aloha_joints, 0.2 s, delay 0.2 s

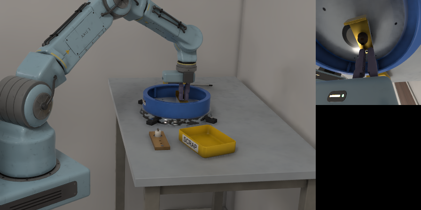R joints -20 55 -26 71 5 70 95, 690 79 65, -1 -1 -100, 85 -53 -1, 7. Torso joints 459. Camera -506 -1114 609, 63 70 -32, 75 -66 3
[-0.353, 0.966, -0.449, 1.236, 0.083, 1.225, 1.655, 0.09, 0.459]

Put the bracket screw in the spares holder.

[-0.236, 0.935, -0.208, 1.229, -0.128, 1.186, 0.889, 0.00, 0.459]
